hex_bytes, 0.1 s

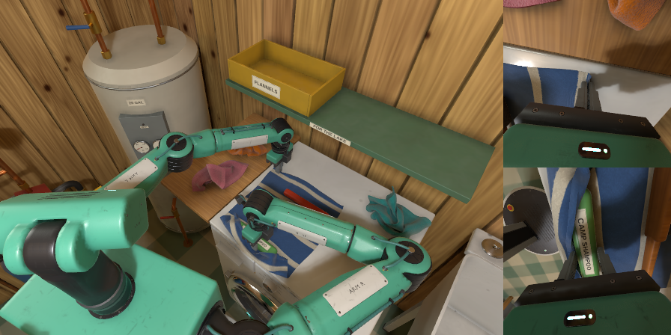R 0 874 445, 0 100 0, 65 0 76, 40. L 84 886 769, 0 100 0, 65 0 76, 2. Base. Camera 899, -2 75 66, 100 3 0

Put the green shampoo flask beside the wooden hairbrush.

7F88697F0800800800A64800800800800800800FFF800800800
